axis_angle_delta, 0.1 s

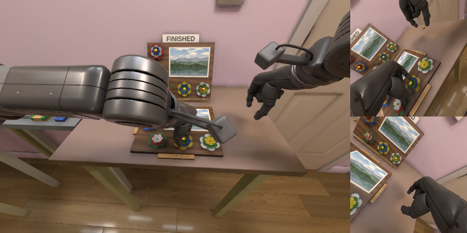R 522 -202 938, 0 0 -100, 100 3 0, 23, tips 15 21 125, 15 73 126, 7 44 74, -10 40 66, -22 39 59. L 454 -5 889, 1 0 -100, -90 44 -1, 13, tips 15 -27 124, 15 -66 125, 6 -43 70, -10 -41 63, -21 -40 57. Base. Head 3 26. Camera 240 4 1168, 73 5 -69, 5 -100 -2

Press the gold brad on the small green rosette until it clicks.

right position: 0.0 0.0 0.0; gripper: 2.3; thumb: 0.0 0.1 0.0; index: 0.0 0.0 0.0; ring: 0.0 -0.1 0.0; little: 0.0 0.0 0.0
left position: 0.0 0.0 -0.1; rotation: 0.85 0.53 -0.04 0.1; gripper: 1.3; thumb: 0.0 0.1 0.0; index: -0.1 -0.1 0.0; middle: 0.0 0.0 0.2; ring: 0.0 0.0 0.2; little: 0.0 0.0 0.1
base: 0.0 0.0 0.0
head: 0.1 0.0
